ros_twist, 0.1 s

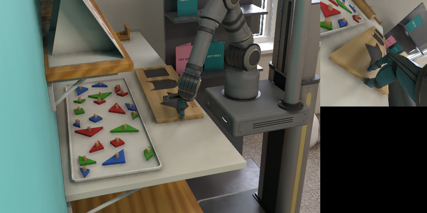R 313 32 26, -2 -11 -99, -22 -97 12, 27, tips 14 18 104, 21 48 107, 7 67 106. Base. Camera 749 1346 736, -23 -87 -44, -96 27 -3

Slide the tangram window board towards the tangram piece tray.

twist: {linear: {x: 0.003, y: 0.051, z: -0.005}, angular: {x: 0.00, y: 0.00, z: 0.00}}
gripper: {position: 0.013}
thumb: {thumb_x: 0.000, thumb_y: 0.000, thumb_z: 0.000}
index: {index_x: 0.000, index_y: 0.000, index_z: 0.000}
middle: {middle_x: 0.000, middle_y: 0.000, middle_z: 0.000}
cmd_vel: {linear: {x: 0.000, y: 0.000}, angular: {z: 0.00}}
